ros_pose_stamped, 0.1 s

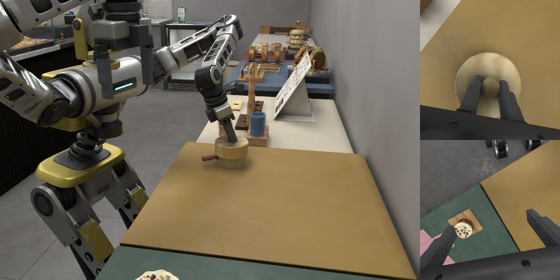R 340 -250 355, 0 0 -100, 0 100 0, 110. L 359 200 94, 28 24 -93, 65 -76 0, 27. Base. Camera 813 -819 530, -43 82 -37, 89 46 0
right_pose: {position: {x: 0.3398, y: -0.2503, z: 0.3546}, orientation: {x: 0.001, y: 1.000, z: 0.001, w: 0.001}}
right_gripper: {position: 0.1100}
left_pose: {position: {x: 0.3586, y: 0.1999, z: 0.0941}, orientation: {x: -0.921, y: -0.340, z: -0.178, w: 0.066}}
left_gripper: {position: 0.0265}
base: {forward: 0.0000, left: 0.0000, turn_left: 0.000}

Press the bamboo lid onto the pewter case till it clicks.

right_pose: {position: {x: 0.3399, y: -0.2503, z: 0.3549}, orientation: {x: 0.001, y: 1.000, z: 0.001, w: 0.001}}
left_pose: {position: {x: 0.3588, y: 0.1999, z: 0.0951}, orientation: {x: -0.922, y: -0.340, z: -0.172, w: 0.066}}
left_gripper: {position: 0.0555}
base: {forward: -0.0003, left: 0.0001, turn_left: 0.000}
